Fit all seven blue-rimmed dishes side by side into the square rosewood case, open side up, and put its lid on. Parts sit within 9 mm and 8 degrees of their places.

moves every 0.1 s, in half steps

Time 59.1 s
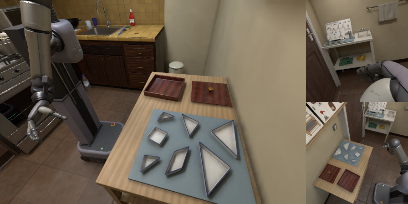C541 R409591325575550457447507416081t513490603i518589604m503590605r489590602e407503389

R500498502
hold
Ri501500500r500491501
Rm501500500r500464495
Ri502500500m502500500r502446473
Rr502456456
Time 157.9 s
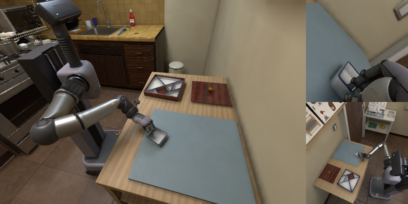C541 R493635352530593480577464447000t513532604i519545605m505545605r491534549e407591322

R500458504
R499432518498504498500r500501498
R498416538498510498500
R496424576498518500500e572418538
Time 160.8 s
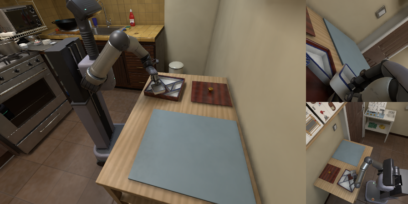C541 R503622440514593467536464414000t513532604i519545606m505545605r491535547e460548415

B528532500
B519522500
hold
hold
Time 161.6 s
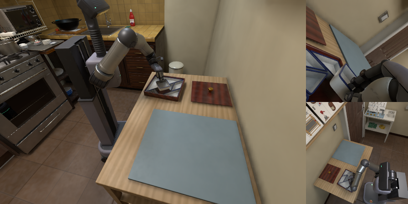C541 R509622446514593467536464414000t513532604i519545606m505545605r491535547e469548425

hold
hold
R496506502496496498500t500511496i499493497r500501499
R494516502492492496500e493496524
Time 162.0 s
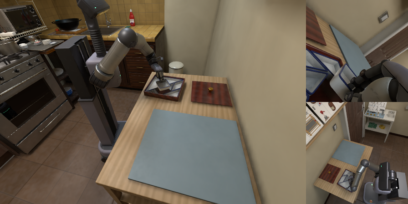C541 R509622446515593467536464414000t513532604i519545605m505545605r491535547e469548425

R490528503488486495500e488494541
R488534503486484495500e489496547
R490538503
R494536500494492498500
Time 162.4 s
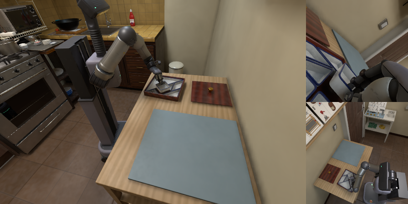C541 R508628447520590462542457420000t512532604i520545605m505545605r491536546e468548431

R500530498506496504500
R500522496519498509500
R502512496527500513500
R502508494531500514500
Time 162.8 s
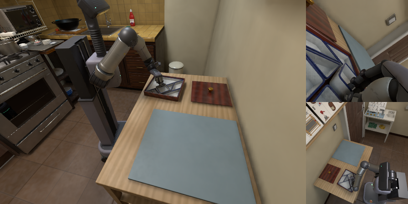C541 R508632446516594470544466417000t512532604i520545605m505545606r491536546e469548429

R502504496533500514500
R502504496531500514500e504502432
R500504498527500513500
R500504498521500511500
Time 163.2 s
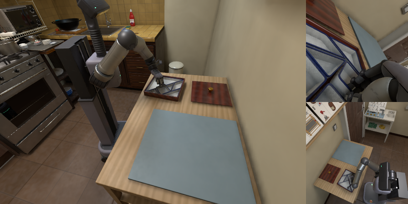C541 R508633446509599485546483413000t512532604i520545605m505545605r491536546e469548419

R500504498
hold
hold
R500502500502500500500
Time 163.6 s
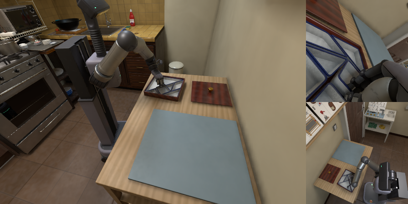C541 R508633446507599489546487412000t512533604i520545605m505545605r491536546e469549416

hold
hold
R500500500t501508497i499495498m500495498
R500498498t500503499i500498499m500498499
Rt500499500i500501500m500501500
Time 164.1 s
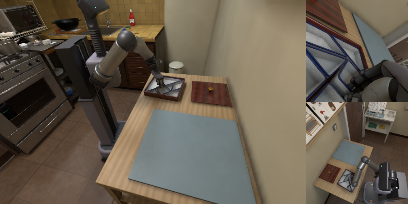C541 R508633446507599490546488412001t512532604i520545605m505545606r491536546e469549415

R500496500t500498500i500502500m500502500
Rt500497500i500504500m500504500
Rt500496500i500504500m500504500
Rt500496500i500505500m500505500r500499504
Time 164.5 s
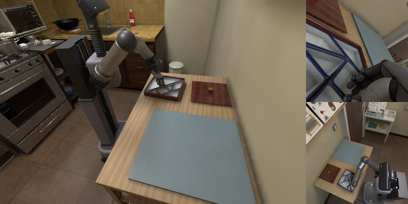C541 R508633446507599490546488412009t512528604i520549605m505549606r491536546e469548415

Rt500498500r500497505
Rr500498506
Rr500499505
R500496500t500496500i500504500m500504500r500500504
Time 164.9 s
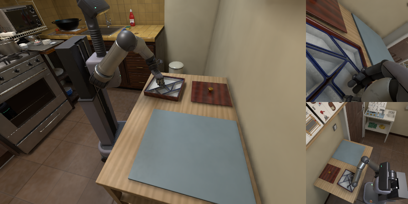C541 R508633446507599490546488412013t512527604i520552605m505552606r491534553e469548415

R500476500t500487500i500513500m500513499
R504454500500498500500t500486500i500514500m500514499
R530438496500490498500m500511500
R562438493500478494500e484492471
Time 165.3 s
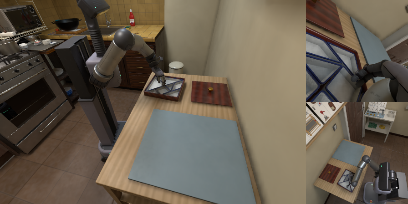C541 R510626445508599490548488413040t512514604i520566605m505566605r491534555e467546414

R593454487499468486500e496502468
R611474484499462478500e504510470
R617488482498460470500e511514473
R617496484498460468500e515518479
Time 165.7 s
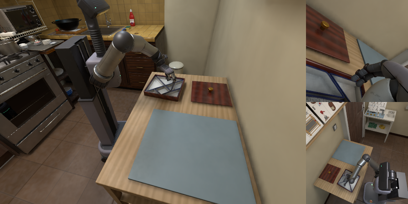C541 R525622443518598492561483422042t512512604i520566605m505567605r491534555e467547409

R621498483496458468500e519522481
R627500483492456472500e523528483
R635500481489454481500e529536484
R639500480488452493500
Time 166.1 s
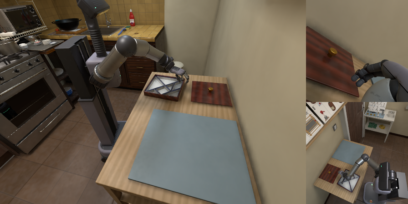C541 R548622440534594495575470441042t512512604i520566605m505567605r491534555e470551406

R641500480486454505500
R637500480487454515500
R633500483487456521500
R631502485489456525500
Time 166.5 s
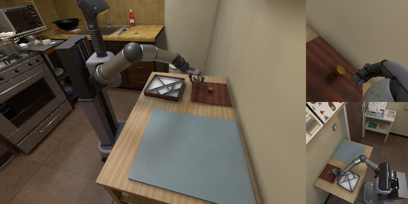C541 R569622437527596496589474462042t512512604i520566605m505567605r491534555e476559406

R625512485491458523500
R616522488495460518500
R596528489497468510500
R572528492498476506500
